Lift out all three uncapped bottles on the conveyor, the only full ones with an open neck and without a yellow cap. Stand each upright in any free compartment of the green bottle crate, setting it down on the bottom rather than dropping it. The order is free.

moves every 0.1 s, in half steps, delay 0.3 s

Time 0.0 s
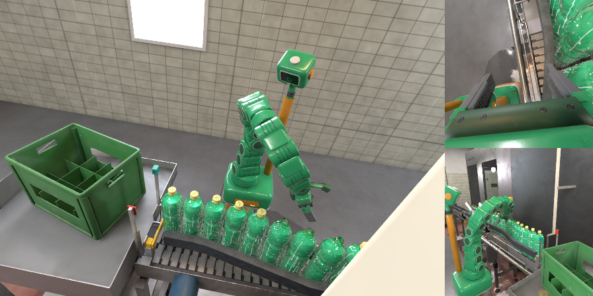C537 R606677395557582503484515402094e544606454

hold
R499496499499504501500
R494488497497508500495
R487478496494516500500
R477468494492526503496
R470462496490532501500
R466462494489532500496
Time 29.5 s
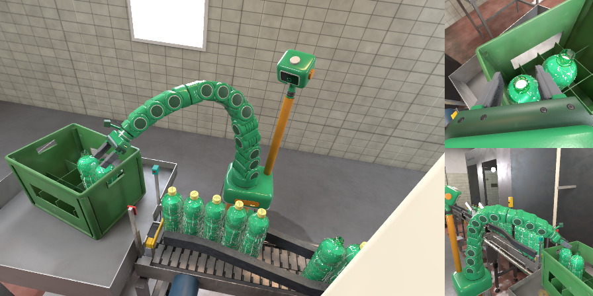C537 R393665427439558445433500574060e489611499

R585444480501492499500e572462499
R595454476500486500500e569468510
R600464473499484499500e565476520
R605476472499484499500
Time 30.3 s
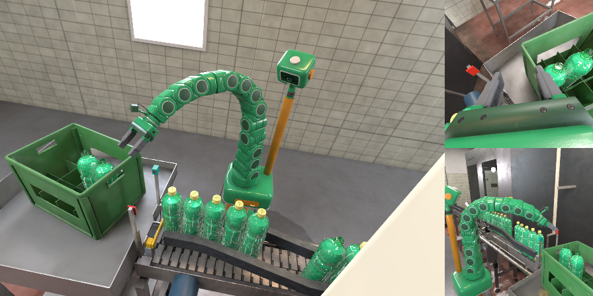C537 R427644420447557437424500565060e514598502

R609498471500480497500
R610496472500480500500e541498527
R612498471499480499500e538500527
R610504469500478497500
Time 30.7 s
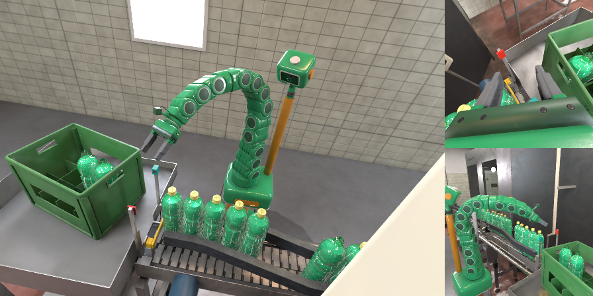C537 R451642414455557432416500555060e528595506

R609502471501476499500
R612502471500474500500
R612504471499474499500
R613504469500474497500
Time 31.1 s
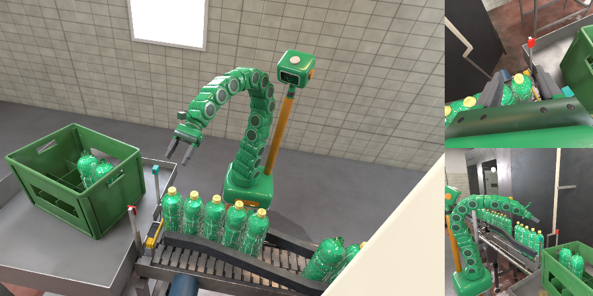C537 R475642408466557426409500542060e538595511

R612506471501474499500e510504513
R613508469501472499500
R613508469500472497500
R613508469500472497500
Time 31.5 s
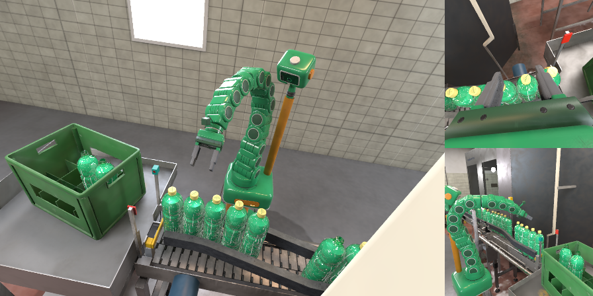C537 R499642402479557421403499525060e545595514

R612508468499472499500
R612508468500470500500
R612508468500470500500
R612510468499472499500e487504476
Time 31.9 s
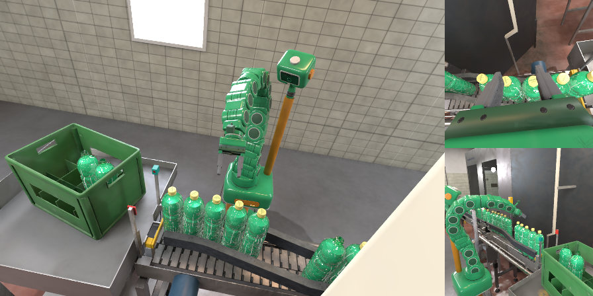C537 R524643396495557418400500505060e547596515

R610510466500472497500e485504470
R609510465500472497500e490502462
R610512464499474499500e496504453
R609512462499474499500
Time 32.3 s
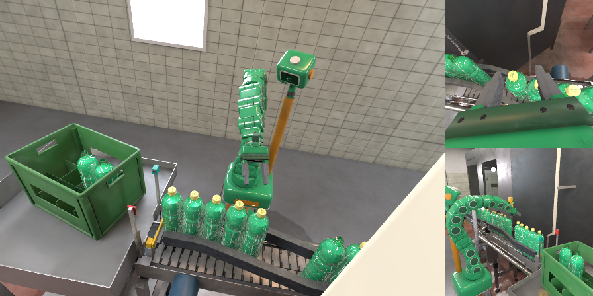C537 R548645390512557419401499485060e548596511

R608512461499474499500
R605512461499476499500
R605514458499478499500
R603518454500480500500
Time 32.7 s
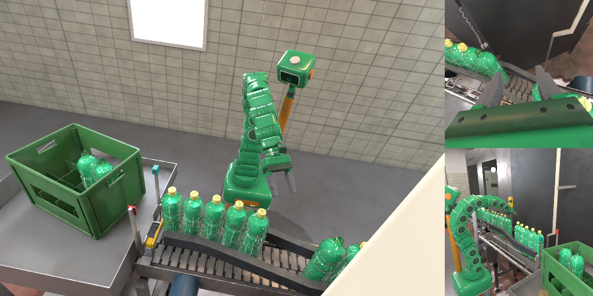C537 R572648382527558423406500467060e548597502

R601520454500482500500
R595520451499482499500
R584520451500486497500e516514425
R562514461499490499500
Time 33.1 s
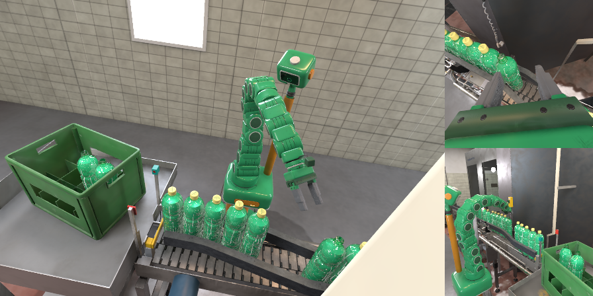C537 R594651373538558428412499453060e553597488

R538510473499494499500
R518508487
hold
hold
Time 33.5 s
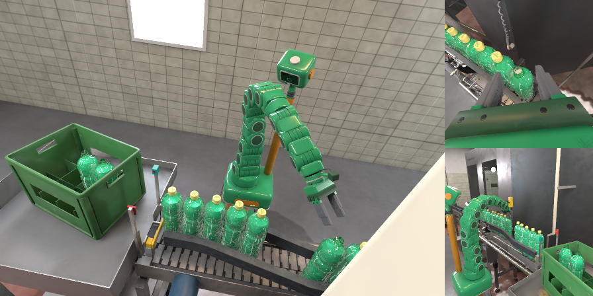C537 R610654364544558432416500445060e559599473

hold
R503506494
R509516489
R516532482
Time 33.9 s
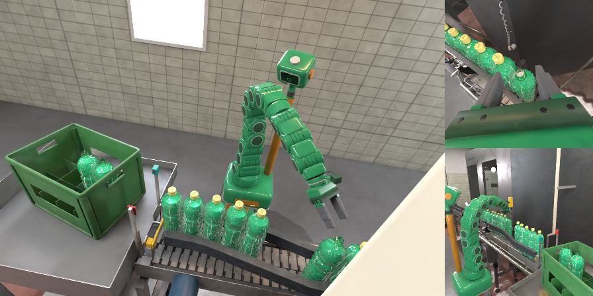C537 R611655363545557432417500445060e559600471

R521542476
R523548472
R521546470
R516534476
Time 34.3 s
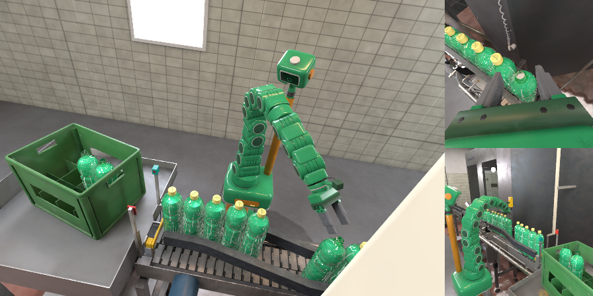C537 R614660360545557432417500445060e560601468

R510520487
R504508496
hold
R499498501500500500460
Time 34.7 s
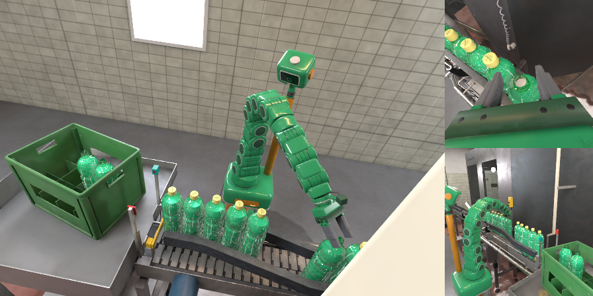C537 R618669354545557432417500445060e563606459

R499498501500500500460
R500500500500500500460
hold
R500498500500500500460
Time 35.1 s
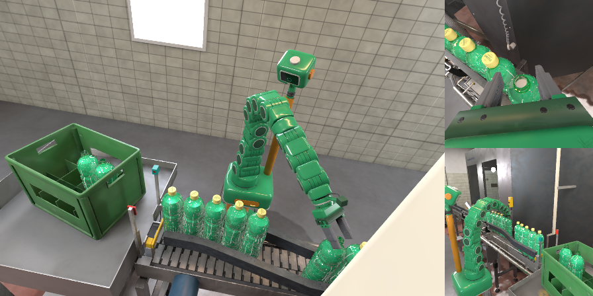C537 R618669354545557432417500445060e564606458

R500498500500500500460
R500500500500500500471
R500500500
hold
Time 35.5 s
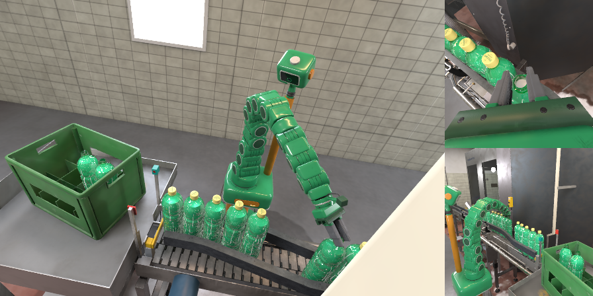C537 R618669354545557432417500445024e564606458

hold
R500490500
R500476500
R500450500
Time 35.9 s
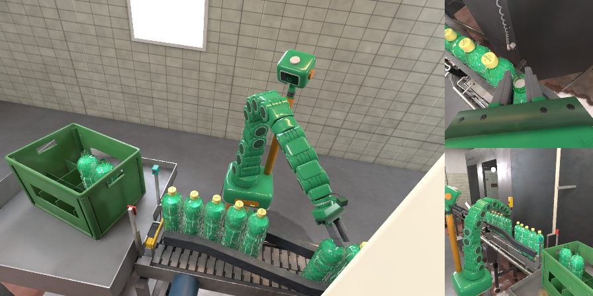C537 R618669354545557432416500445024e564606458

R499426501
R497400503
R499384501
R497382503e506468520
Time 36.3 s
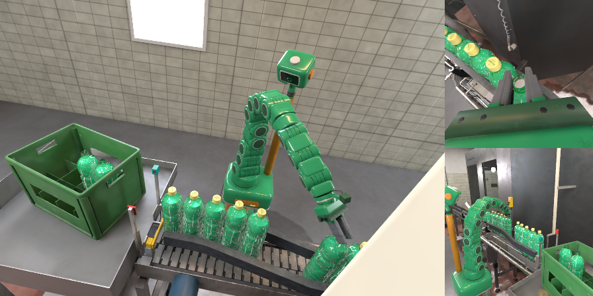C537 R618663354545558433417501445024e565604459

R494382503
R483388508
R470390515
R458394522
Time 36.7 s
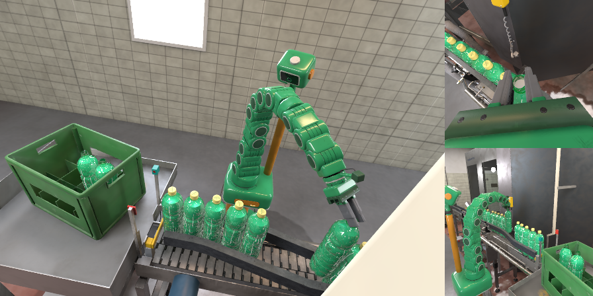C537 R618640355545559433417501445024e568597464

R449402528497502500500
R441406531497506500500
R435414534497510500500
R429418537496514499500
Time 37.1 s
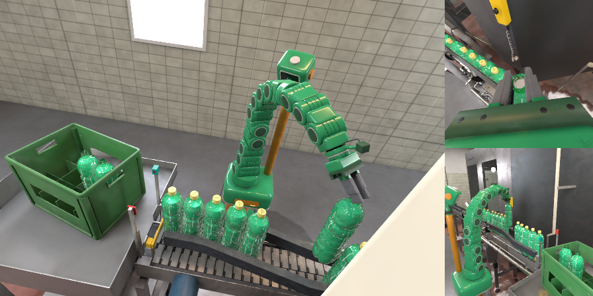C537 R610618358545558432417501445024e566591468

R425424538497516500500
R419428541497518500500
R416430541497520500500
R412440542499520499500
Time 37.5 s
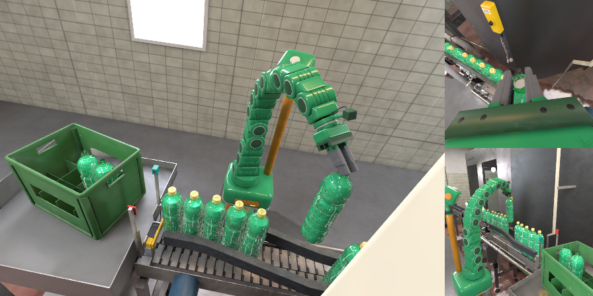C537 R596600366539558429412500452024e561585476

R409450542499518499500
R402456544497518500500
R399466544497520500500
R398478542497524500500
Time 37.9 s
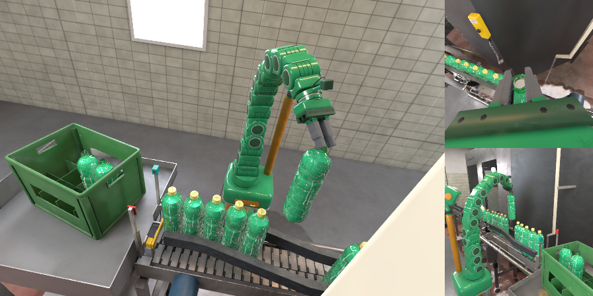C537 R577587375529558424406500465024e557582485

R395486545499524499500
R392492545499524499500
R392496545499526499500e473502547
R394498544499526499500
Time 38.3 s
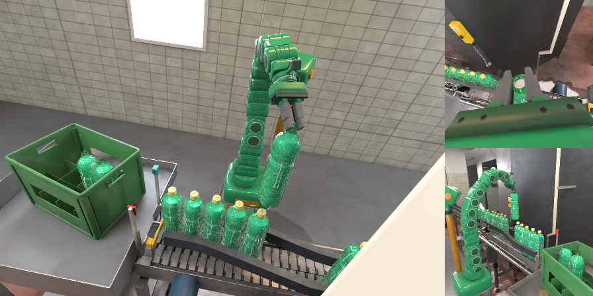C537 R555582385516558420402499480024e552580494

R394498544499526499500
R390498545499528499500
R394496546497528500500
R394496546497528500500
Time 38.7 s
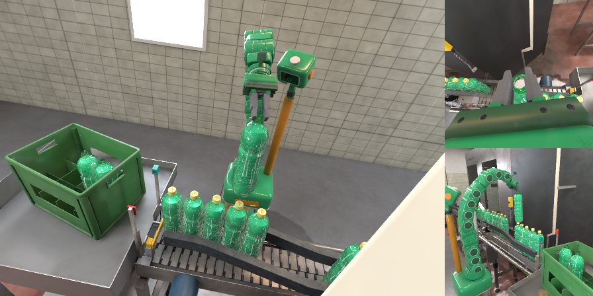C537 R532582394501558419400500499024e547580503

R392498548499528499500
R394500546499526499500
R392500545499526499500
R392498545499528501500
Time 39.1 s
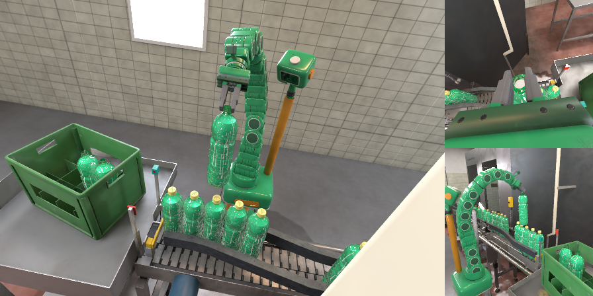C537 R512582403486557419401499517024e544580510

R394500546499526501500
R392498548497526500500
R394500549499526499500
R397500546499524499500
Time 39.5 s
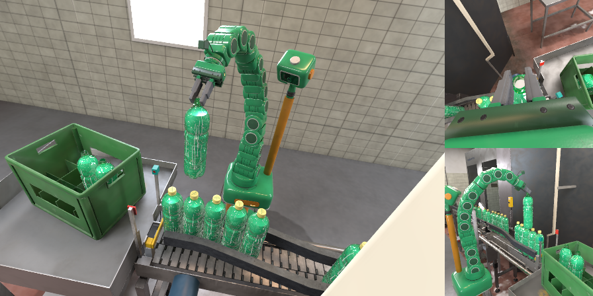C537 R485584414468558425408499538024e540581512

R394500544499522501500
R392502545499522501500
R392502545497522500500
R397500546499520499500
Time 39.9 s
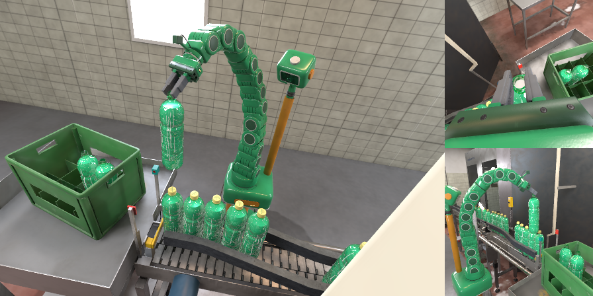C537 R462584424456558431416500554024e534582511

R395502545500520500500
R392504542499518501500
R397502544497516503500
R405504541499516501500
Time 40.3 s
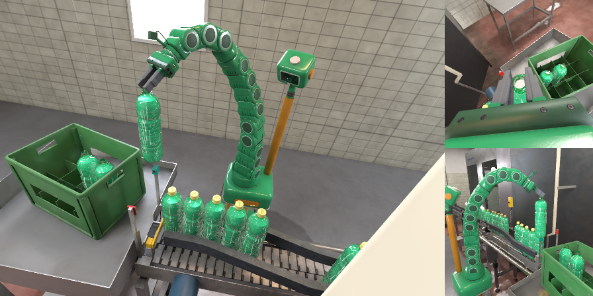C537 R439585434446559439425500566024e524583508

R411506535497514500500
R425502529497510500500
R435504522499510501500
R452500520
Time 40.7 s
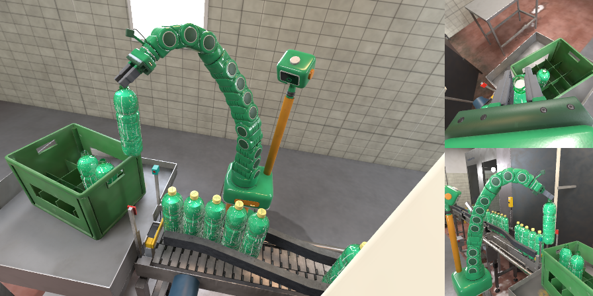C537 R418587443439558446434499575024e511587503

R463502514500504500500
R473498510500504500500e472518477
R480498506e484512487
R487496504e493508496
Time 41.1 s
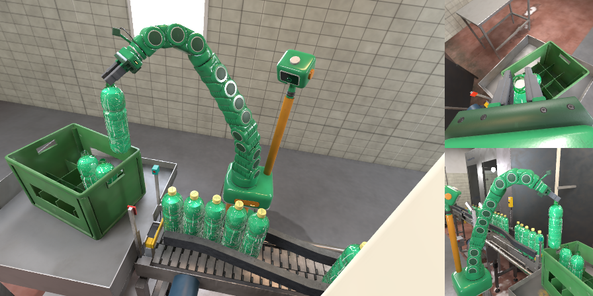C537 R405589448436558450438500579024e500591498

Re497506494
R503494500e499504493
R500496500499502501500e504502499
Re506500503
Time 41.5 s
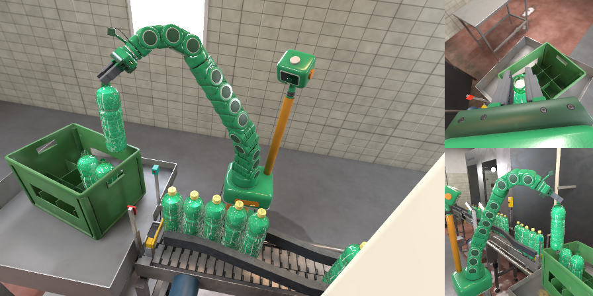C537 R401589450435558451439500579024e496594495

hold
R501494501
R494504503
R490516507
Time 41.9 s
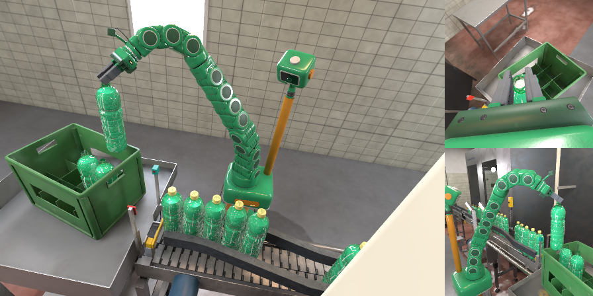C537 R401589450435558451440500580024e496594495

R483530511500502500500
R476542518500504500500
R467548524499504499500
R462554524499506499500
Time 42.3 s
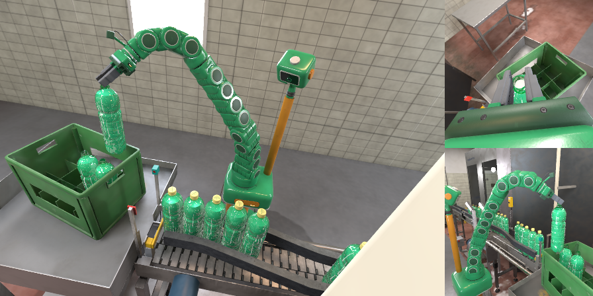C537 R399593450434557451440500580024e496594497

R460556525500506500500
R460554525500506500500
R460552528499506499500
R463554523497504500500
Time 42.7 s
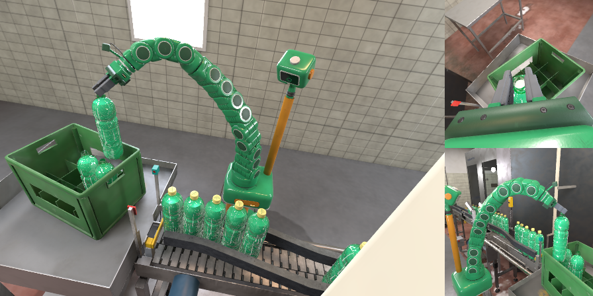C537 R391605454432557454443500582024e495596504

R472552520499504501500
R480550517500504500500
R490554510
R497550508
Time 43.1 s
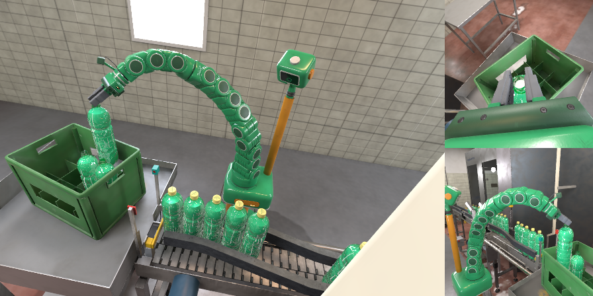C537 R382618459431557456446500584024e490601509

R503552503
R503548503
R503552500
R501552504
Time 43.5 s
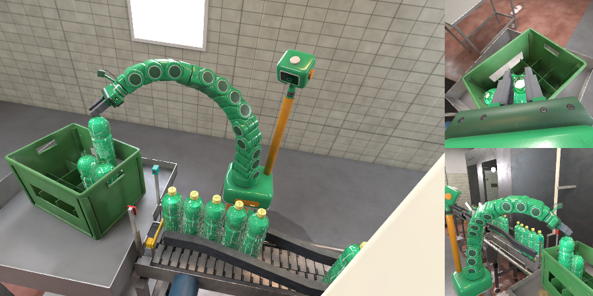C537 R379631460430557457448500585024e489605513

R504568501
R503580503
R504582501e494520506
R503566503e496512496
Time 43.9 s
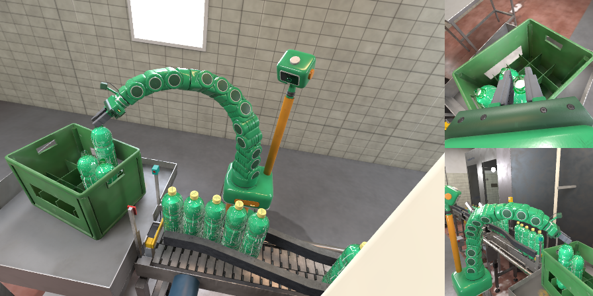C537 R379645460430557457448500585024e488608517

R503550503e497506492
R501530504e497502492
R504522501e499500490
R501512501e499500493
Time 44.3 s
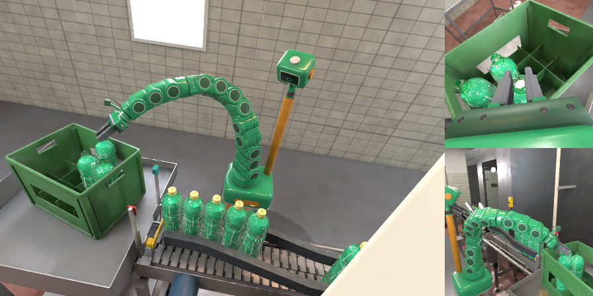C537 R379662460430557457448500585024e487613519

hold
hold
R500504500
hold
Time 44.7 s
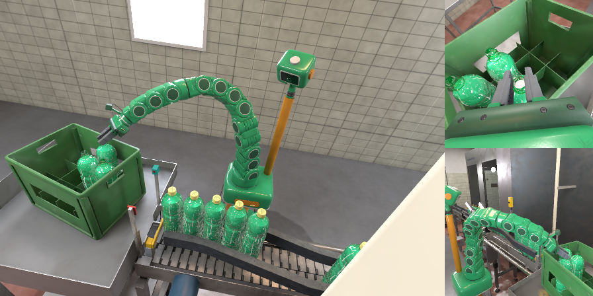C537 R380666461430557457448500585024e487613518

R499508499501500499536
hold
hold
R500502500
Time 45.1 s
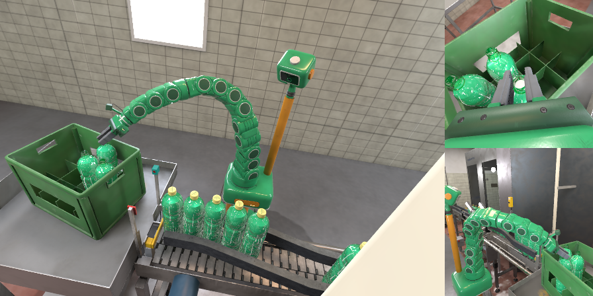C537 R380666461430557457448500585024e487613518

hold
hold
R500498500
R501488501
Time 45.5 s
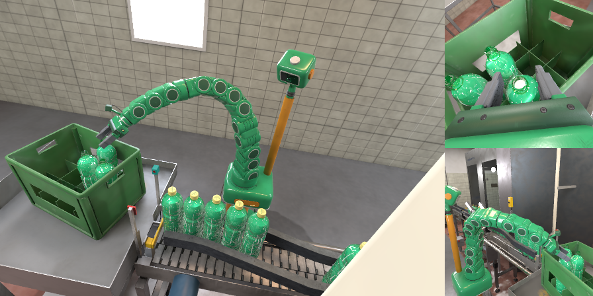C537 R380667460430557457447500585060e486613517

R506472503e514482492
R514446509e528466486
R520426514e538458487
R532416518
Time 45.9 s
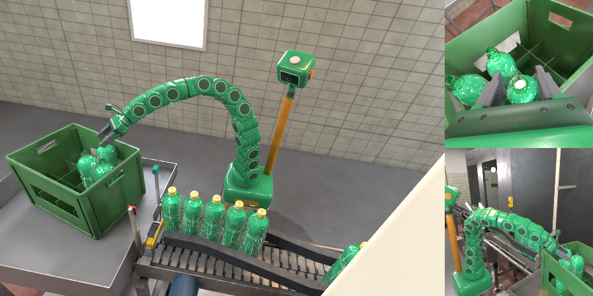C537 R380665461430557457447500585060e487613517

R542418523
R547420527
R545430526
R531446520
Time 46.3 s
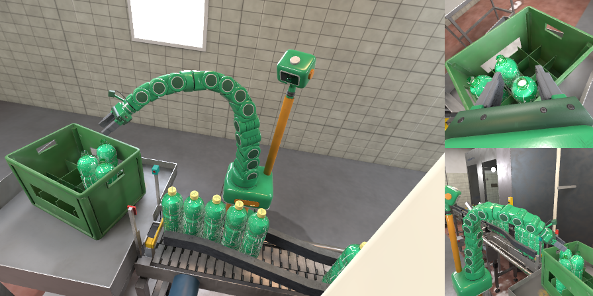C537 R386649464430557457448500585060e495605515

R518468513
R508486506
hold
R500498500
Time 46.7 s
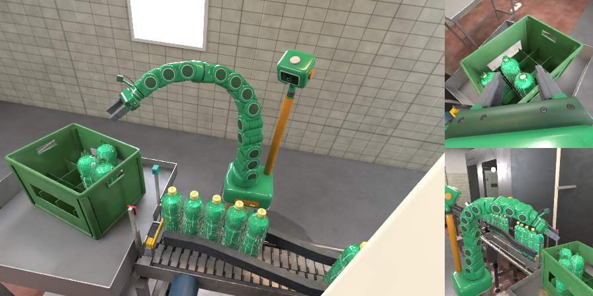C537 R394636469430557457447500585060e505598519

hold
hold
hold
R500500500
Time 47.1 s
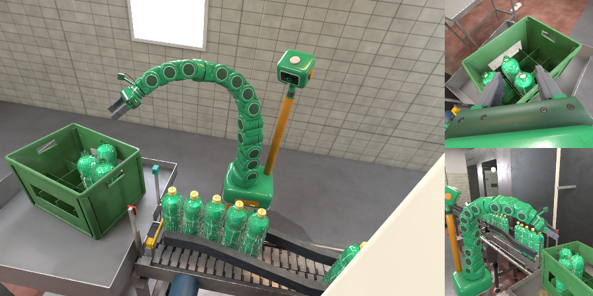C537 R395635470430557457447500585060e506597519

hold
hold
hold
hold
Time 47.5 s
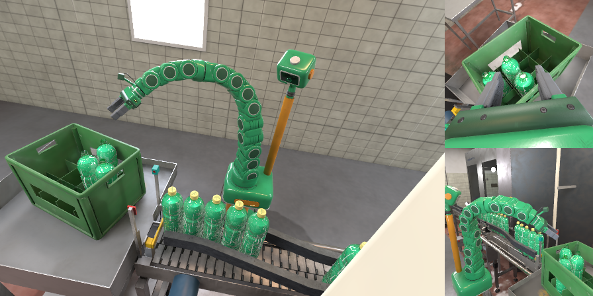C537 R395635470430557457447500585060e506597519

hold
hold
hold
hold
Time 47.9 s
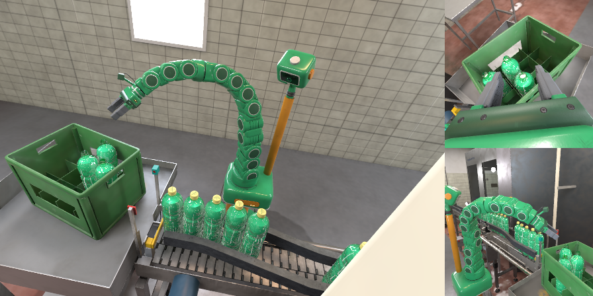C537 R395635470430557457447500585060e506597519

hold
hold
hold
hold
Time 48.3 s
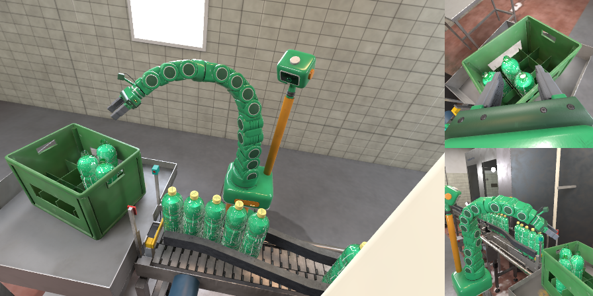C537 R395635470430557457447500585060e506597519

hold
hold
hold
hold
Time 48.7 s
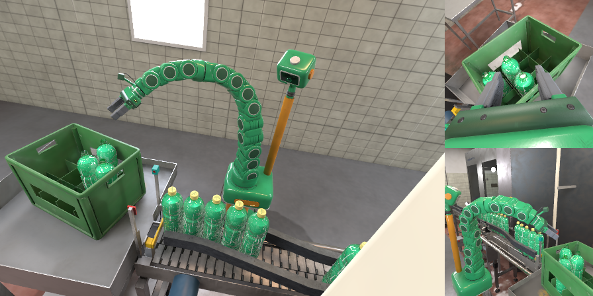C537 R395635470430557457447500585060e506597519

done
